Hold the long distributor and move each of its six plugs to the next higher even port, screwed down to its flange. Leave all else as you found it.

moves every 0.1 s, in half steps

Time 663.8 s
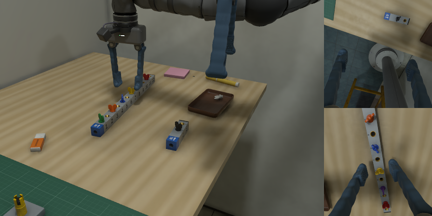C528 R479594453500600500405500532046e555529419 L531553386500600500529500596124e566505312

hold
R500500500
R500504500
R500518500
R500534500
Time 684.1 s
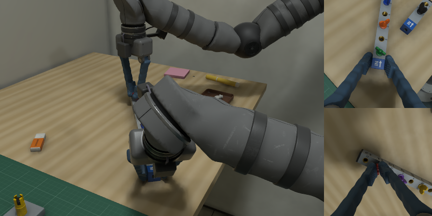C528 R485600449500600500581500441005e562562464 L500605373489581557598500519024e587563315

R501500502500352500500
R501500502499352498500
R501500502499352498500
R500500500500352500500
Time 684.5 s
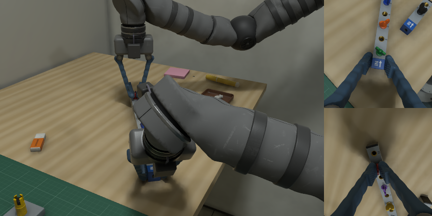C528 R485600450500600500598500520005e561559473 L500605373489581557598500519024e587563315

R500500500500360500523
R501500502500400500500
R501500502500444500500
hold
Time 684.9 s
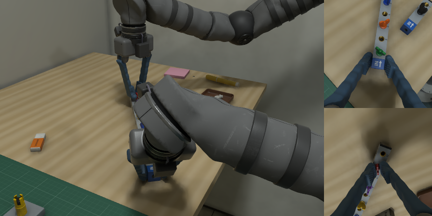C528 R485600450500600500574500567019e560556478 L500605373489581557598500519024e588563315

hold
hold
R500500500500508500500
R498498501500546500500
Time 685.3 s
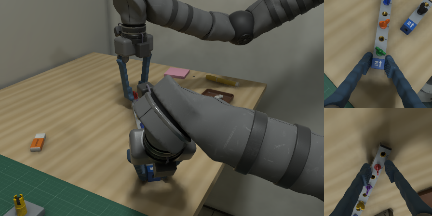C528 R485600450500600500575500567029e560557478 L500605373489581557598500519024e588563315

R499500498500592500500
R499500498500628500500
R499500498500644500500
R500500500500648500500
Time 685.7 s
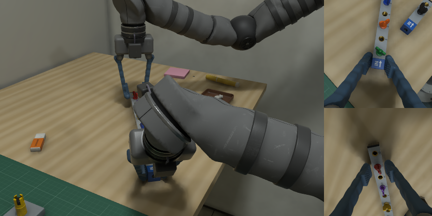C528 R485599450500600500600500505029e561559473 L500605373489581557598500519024e588563315

R500500500500650500500
R500502500500650500500
R500500500502650499500
R500502500502650499500
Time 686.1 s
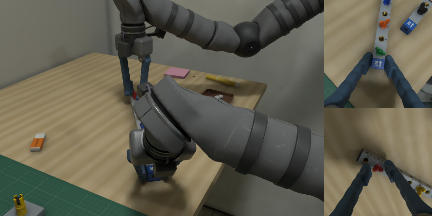C528 R485599450500600499571500429029e562562465 L500605373489581557598500519024e588563315

R500500500502650499500e505506451
R500502500502650499500
R500500500502648499500
R500500500502648499500
